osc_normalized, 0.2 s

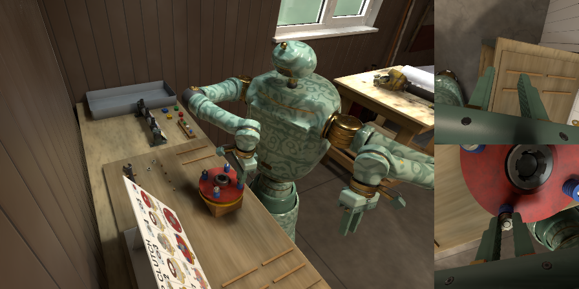R 423 44 169, 0 0 -100, -46 -89 0, 16. L 399 413 220, 31 15 -94, 91 -35 24, 32. Base. Camera 988 414 832, -60 -52 -61, -69 72 5

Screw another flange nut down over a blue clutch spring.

[-0.006, -0.003, -0.002, 0.009, -0.001, -0.695, 0.87, 0.000, 0.000, 0.000, 0.000, 0.000, 0.000, 0.42, 0.000, 0.000, 0.000]
